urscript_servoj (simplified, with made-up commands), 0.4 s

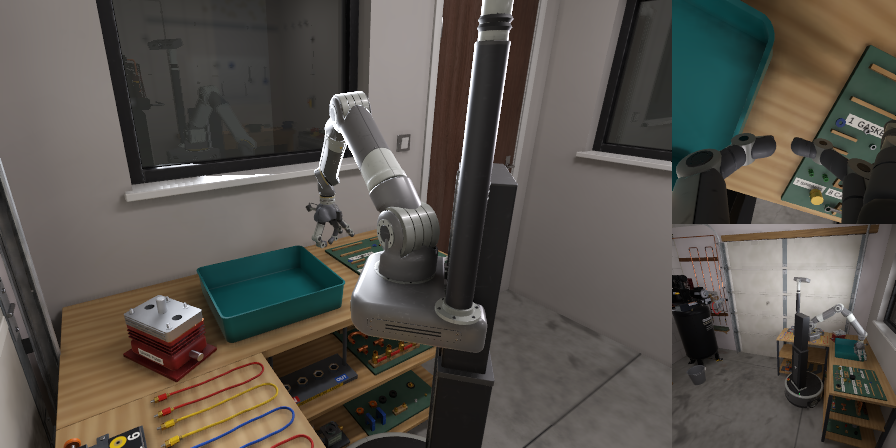R joints 49 45 -10 92 -4 52 36, 398 -494 134, 0 1 -100, -39 -92 -1, 17, tips 0 -22 158, 30 125 157, 0 19 160, -30 124 157. Torso joints 834. Base. Camera 9 858 753, 24 -90 -35, -97 -25 0
servoj([0.8517, 0.7873, -0.1663, 1.5982, -0.0672, 0.9051, 0.6353])
rq_move(227)
set_thumb([0.000, -0.022, 0.158])
set_index([0.030, 0.125, 0.157])
set_middle([0.000, 0.019, 0.160])
set_ring([-0.030, 0.124, 0.157])
set_torso([0.834])
set_base([0.000, 0.000, 0.0000])

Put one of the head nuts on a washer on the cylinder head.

servoj([0.9865, 0.9307, -0.1958, 1.4083, -0.0411, 0.9665, 0.5813])
set_ring([-0.030, 0.124, 0.158])
